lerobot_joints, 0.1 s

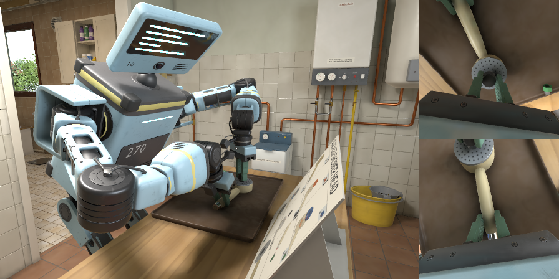R joints 101 33 -84 120 -107 65 2, 415 -3 826, 5 48 -87, 99 -11 -1, 24. L joints 139 36 -114 120 -83 71 129, 430 142 865, 0 0 -100, -76 65 0, 26. Torso joints 358. Base. Camera 713 -724 1197, -42 88 -21, 90 43 0
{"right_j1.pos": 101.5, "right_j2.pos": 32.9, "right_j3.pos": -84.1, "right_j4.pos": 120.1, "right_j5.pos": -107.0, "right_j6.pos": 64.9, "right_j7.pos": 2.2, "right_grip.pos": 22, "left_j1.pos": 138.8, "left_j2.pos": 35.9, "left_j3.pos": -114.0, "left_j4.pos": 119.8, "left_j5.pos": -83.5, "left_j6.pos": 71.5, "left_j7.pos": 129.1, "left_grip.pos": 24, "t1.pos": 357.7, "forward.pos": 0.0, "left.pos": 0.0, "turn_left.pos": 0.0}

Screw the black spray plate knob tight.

{"right_j1.pos": 101.3, "right_j2.pos": 32.9, "right_j3.pos": -84.3, "right_j4.pos": 119.9, "right_j5.pos": -107.1, "right_j6.pos": 64.7, "right_j7.pos": 2.0, "right_grip.pos": 0, "left_j1.pos": 137.2, "left_j2.pos": 36.4, "left_j3.pos": -112.5, "left_j4.pos": 120.1, "left_j5.pos": -84.9, "left_j6.pos": 72.6, "left_j7.pos": 103.1, "left_grip.pos": 18, "t1.pos": 359.3, "forward.pos": -0.2, "left.pos": 0.2, "turn_left.pos": 0.0}
